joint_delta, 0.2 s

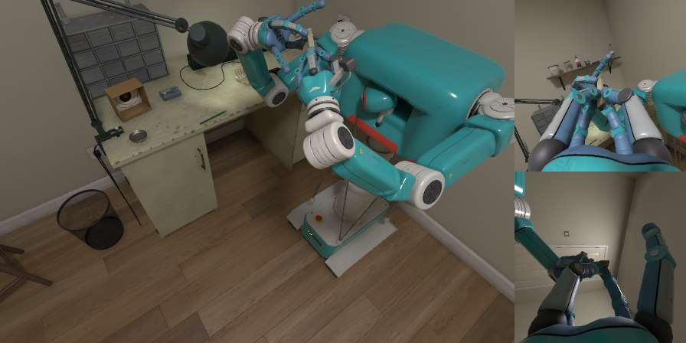R joints 65 16 7 95 113 -69 10, 451 -67 1274, -16 94 31, 63 -14 76, 0, tips 0 -4 121, 75 0 122, 0 6 123, -84 0 118. L joints 80 15 -10 60 -41 81 -115, 474 -11 1261, -50 -82 29, -69 58 43, 4, tips 0 9 124, 6 0 123, 0 -8 124, -5 0 123. Torso joints 355. Camera 881 372 1540, -37 -52 -77, -82 57 1

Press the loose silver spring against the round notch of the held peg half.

R553516503425521439434501t500512492i500500500m500480486r500500500 L511491516478492501435496t501483489i482500488m504524483r518500489
